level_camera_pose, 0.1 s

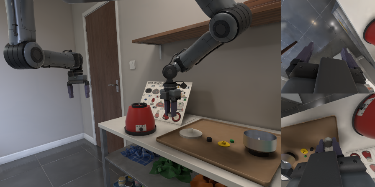R 141 223 802, 1 100 0, -62 1 78, 29. L -367 134 958, 0 100 0, 98 0 -20, 94. Base. Camera 365, -1 14 99, 100 5 0
R535556450501600500438501578029 L408533489500600500598500480094 B500500500

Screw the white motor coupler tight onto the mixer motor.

R526551459500600500411500545024
